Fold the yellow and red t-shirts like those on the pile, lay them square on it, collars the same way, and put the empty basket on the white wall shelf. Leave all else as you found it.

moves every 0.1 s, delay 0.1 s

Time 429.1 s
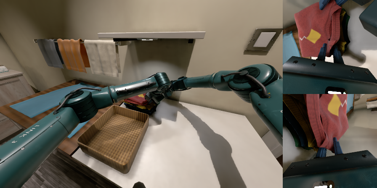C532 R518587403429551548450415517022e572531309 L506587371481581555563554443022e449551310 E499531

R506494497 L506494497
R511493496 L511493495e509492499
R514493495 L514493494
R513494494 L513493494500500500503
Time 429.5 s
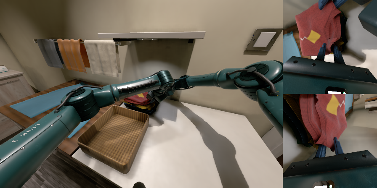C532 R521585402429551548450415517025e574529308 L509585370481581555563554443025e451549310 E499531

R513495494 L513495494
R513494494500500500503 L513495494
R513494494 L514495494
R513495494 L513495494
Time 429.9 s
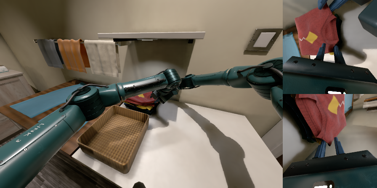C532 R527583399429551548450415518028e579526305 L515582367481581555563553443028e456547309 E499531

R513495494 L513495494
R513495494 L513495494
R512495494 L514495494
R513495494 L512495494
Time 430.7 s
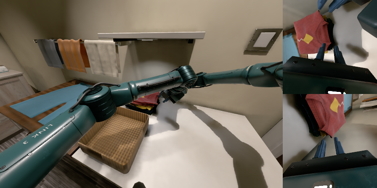C532 R537578394429551548450415518028e589522300 L526578362481581555563554443028e466545306 E499531

R503499498 L503499498
hold
hold
hold
hold
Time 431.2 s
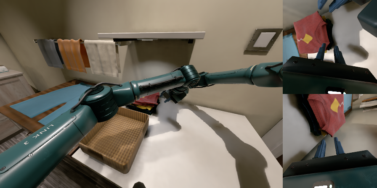C532 R538578393429551548450415518028e590522299 L527578361481581555563554443028e467544306 E499531

hold
R501499500499502502500 L499500499
R502498499497505505500 L498499497499499499504
R503497499495508507500 L497499495
R503496499493509508500 L496499494499499498500
R503496499493510509500 L495499493
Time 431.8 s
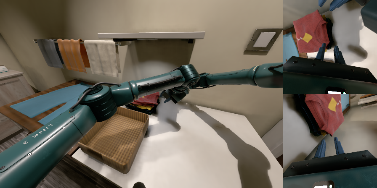C532 R539577393429549551457413524028e592522298 L526577360481582554564553443028e466544306 E499531

R503497498493510509504 L495498494500499498505
R503497498493510509500 L495499494500499498505
R503497498493510509497 L494499494499499498497
R503497497493510510500 L493499494499499498500
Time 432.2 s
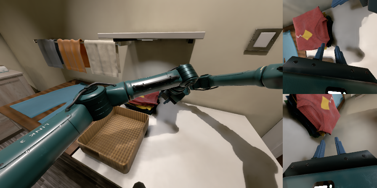C532 R540576393430545556474411538032e595521295 L524577358483582554566550444033e462545308 E499531

R502497497493510510500 L493499494499499498500
R502497497493510509500 L493500494499499498500
R502497497493510509500 L493500494499499498500e488498502
R501498497493510509500 L492500494499499498500e488496503
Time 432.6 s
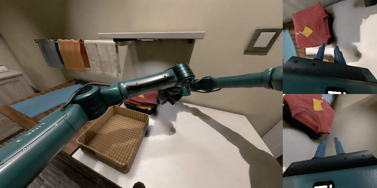C532 R542575391433541562493414550029e598521292 L521577355485584553568548444030e458546309 E499531

R501499496493511509500 L492499495500499498504e489496503
R500497496493510509505 L492499494500499498500
R501501495491509509500 L491501494499499498500
R501499496491509509497 L490500495499499498497e489498502
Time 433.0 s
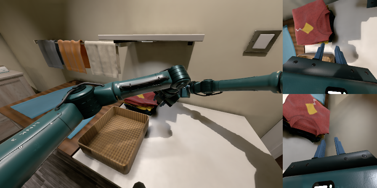C531 R542576390437539568513420558034e602522290 L518578353486584552570545445034e453546310 E499531

R501498496492509509500 L490499494499499498500e488496502
R501499495492509509500 L489500494499499498500e486495501
R500498494492509509500 L489500494499499498500e485494501
R500500494491510509500 L487500494499499498500e485496501
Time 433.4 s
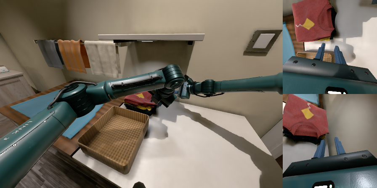C532 R543574388441539571531430564031e604521288 L513577350488585551572542445031e447544311 E499531

R500497494492509509500 L488498494499499498500e485495501
R500500493491509509504 L487501495499499498500e483497500
R501500493491509509500 L487501496499499498505e484500500
R501499493492509509500 L485500496499499498500e484503500
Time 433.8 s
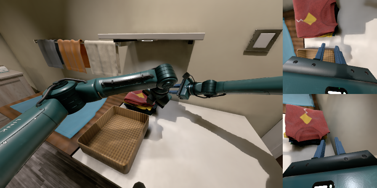C532 R543573385445540573549444567032e607521285 L508577348490586550574539446031e440542311 E499531

R501497493492509509500 L485499496499499498500e482496499
R500501493491509508500 L485501496499499498500
R498500493491509508500 L484500497500499498500
R496501492490509507500 L483501497499499498500
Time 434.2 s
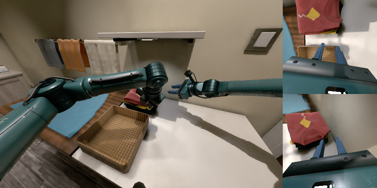C532 R543573382450543575564460565035e610523282 L502576346492587549576537447036e432541311 E499531

R496501491490509507500e507512497 L482500497499498498503
R493501490490509508500e506514499 L481501497499498498500
R493503489490509508500e504509499 L481501497499499498497
R491501489491509507500e500503501 L481501497499499497500
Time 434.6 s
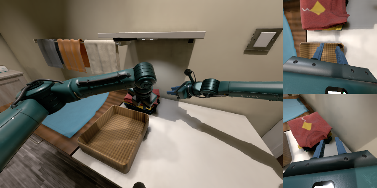C532 R541574378455548575577478560035e613528281 L494577344494588547579533448039e424543310 E499531

R491502488490509507500 L480501496499499497497
R491502488490509508500 L479501496499499498500
R490503487490509508500 L479502497499499498500
R489504486490510506500 L479502497499498498500
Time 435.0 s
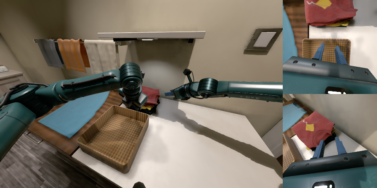C532 R537574373459554574586495551035e613529282 L486577343497589546580530448035e415545307 E499531

R488504485490510505504 L478501497499498497500
R486503484489510504500 L477501497499498497500
R485504483488510504500 L476502497499499497504
R483504482489509504500e489491509 L476503497499499498500e475501487
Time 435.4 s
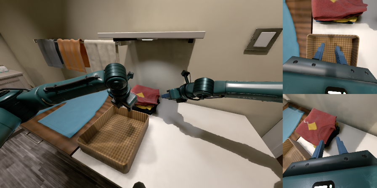C532 R532576367465561571592510538039e611529284 L476578342500589545583525450035e405547303 E499531

R482506481489509504500e488491510 L476503497499499498500
R481505480489510504500e486492511 L477502497499498497500
R481506478489510504503e485493511 L477503497499498497500
R480506477489510502500 L477503497499498497500
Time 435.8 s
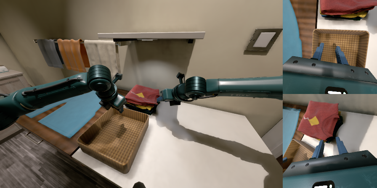C532 R525578359470570565595521522039e606526288 L467579340503590544585521451039e395548297 E499531

R479506475489511500497 L477503496499499497500
R477507473489511499500 L477503496499498496500
R477507470490511498500 L478504495498498496500
R477507469490512498500e467487515 L479504495498498496500
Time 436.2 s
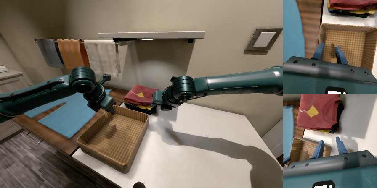C532 R515581348478579557597524503039e597522294 L457580339506590543587516453039e385550290 E499531

R477506468490512497500e465486514 L481504496499498496504
R478505467491511496500e464487513 L484504496499498496500
R480504466492511495500e462488511 L487504496499498496500
R482503466494511493505e459488509 L489504496498498496500
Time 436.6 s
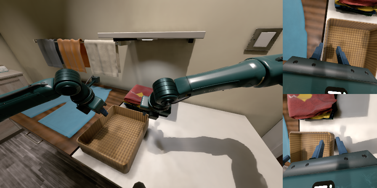C532 R505583334491587548597520483039e583517300 L449582337511591541589510455043e378552282 E499531

R484503466496510491503e456487506 L491504496498498496500
R485501467497509491500 L493504496499498496500
R487501469497509492500 L494504496499498497500
R490501475497508494500 L496503498499499498503
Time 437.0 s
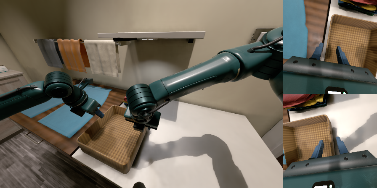C532 R498584320508590543594507467042e565511303 L445583335515591540591503458043e374553276 E499531

R494501481498505496500 L498502499499499498500
R497500490499503498500 L499501499499499498496
R499500496499501499500 L500500499500500499500
hold
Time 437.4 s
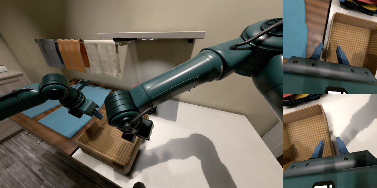C532 R495585312517590539591500459042e555510303 L444584334517591539591500460042e373553274 E499531

hold
hold
hold
R500504500500499501503 L500504501499500500503
R499509501501499502496 L499509501499501499496
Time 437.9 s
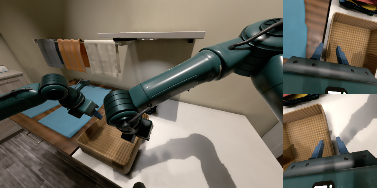C532 R495585312517591539591500459043e555510303 L444584334517591539591500459042e373553274 E499531

R499513501501499503500 L499513501499501497500
R499515500501498503490 L499515501499501496488
R500517500501499502500 L500517501499501498500
R499517501500500501496 L500517500499501499496
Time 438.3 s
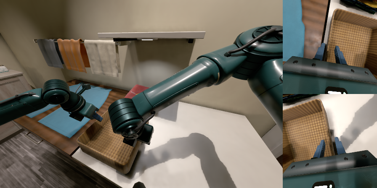C532 R495591312513591540592504461033e555512304 L443590335521590537591496458033e372555272 E499531

R499516501500500501500 L500516500
R500514500 L500514500500500500497
R500511500 L501512500
R500508500 L501508500
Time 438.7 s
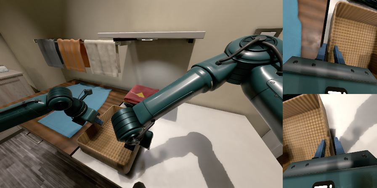C532 R494597312512591541592505461029e554516306 L443597335522591536590495457026e371558271 E499531

R500505500 L501504500
R500502500500500500503
R500500500
R500499500500500500495
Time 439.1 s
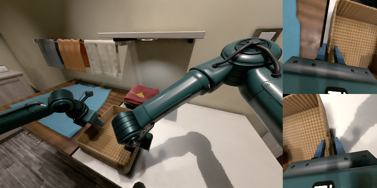C532 R494599312512591541592505461032e553517307 L444598335522591536590495457026e372559271 E499531

hold
hold
hold
R500500500500500500474 L500500500500500500474
hold
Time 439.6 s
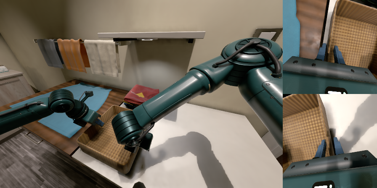C532 R494599312512591541592505461026e554517307 L444598335522591536590495457026e372559271 E499531

hold
hold
L501501499
hold
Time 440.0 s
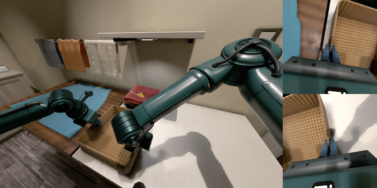C532 R495599312514591540592503461006e553517307 L443598335521591537591496459007e372558271 E499531

R499500501501499502500
hold
hold
hold
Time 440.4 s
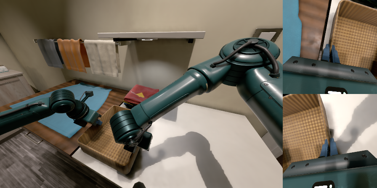C532 R495599312515591539592502461005e552517307 L443598335519591538592498460005e372559272 E499531

R499496501 L501496498
R498491500 L501491498
R498487499 L500487497
R498485498 L500486495
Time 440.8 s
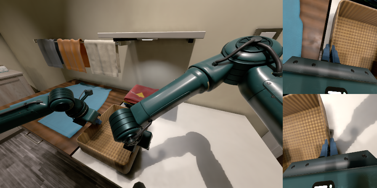C532 R494596312515591539592502460005e553516306 L443596335519591538592498460005e372558272 E499531

R498484497e506489495 L500485494
R498485495e505488494 L500486492
R498486493 L500487490
R498487491 L500488488
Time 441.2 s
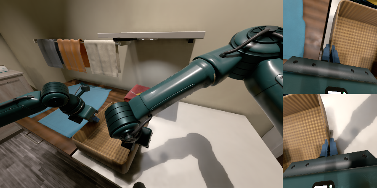C532 R494590309515591539592502461005e553512304 L443590333519591538592498460005e371556271 E499531

R498488490 L500489487
R499490489 L500491486
R499492491 L501493488
R499495493 L501496491
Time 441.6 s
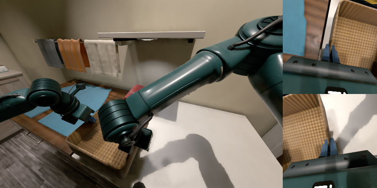C532 R493586304515591539592502461005e552509303 L442585328519591538592498460005e370554269 E499531

L501498494
R499499499
hold
hold
Le497497495
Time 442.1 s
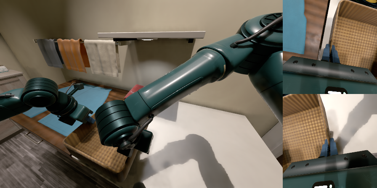C532 R493585303515591539592502461005e552508302 L442585326519591538592498460005e369553268 E499531

R499496502e504496500 L501497499e498493495
R499490502e504490500 L501491499e498489496
R500483501e504483500 L502484499e498484496
R500478501e504479500 L502479499e498480497
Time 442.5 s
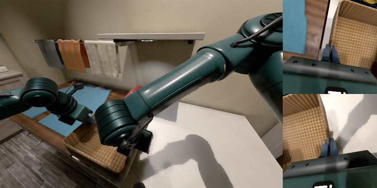C532 R493585303515591539592502461005e552508302 L442584326519591538592498460005e369552267 E499531

R500473501e505476499 L502474499e499477497
R499473502e506476499 L501474499e499477497
R499475502e505477499 L501476499e498478497
R500478502e504478500 L501479499e498479496
